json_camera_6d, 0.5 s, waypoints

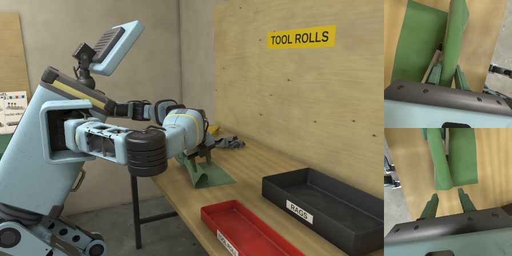R 36 137 1127, 15 79 60, 88 -39 29, 48. L -21 139 1284, 21 97 -7, -92 18 -35, 30. Base. Camera 501, -2 -97 -24
{"right": {"position": [0.036, 0.137, 1.127], "rotation": [-0.458, -0.482, 0.747, 0.876, -0.386, 0.288], "gripper": 0.048}, "left": {"position": [-0.021, 0.139, 1.284], "rotation": [0.331, -0.135, -0.934, -0.919, 0.177, -0.352], "gripper": 0.030}, "base": [0.000, 0.000, 0.000]}

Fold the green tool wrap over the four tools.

{"right": {"position": [0.051, 0.139, 1.117], "rotation": [-0.417, -0.494, 0.762, 0.908, -0.250, 0.335], "gripper": 0.045}, "left": {"position": [-0.023, 0.139, 1.284], "rotation": [0.239, -0.099, -0.966, -0.843, 0.473, -0.257], "gripper": 0.026}, "base": [0.000, 0.000, 0.000]}
